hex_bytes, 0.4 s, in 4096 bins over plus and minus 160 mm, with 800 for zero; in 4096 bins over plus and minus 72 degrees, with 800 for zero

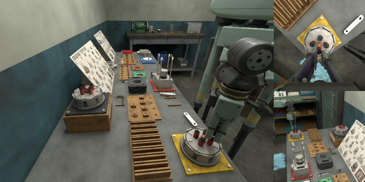R 247 323 286, 0 100 0, 56 0 83, 12. Base. Camera 431, 0 51 86, 100 -1 0

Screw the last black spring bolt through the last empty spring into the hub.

8147F47FF806800277E78800800800
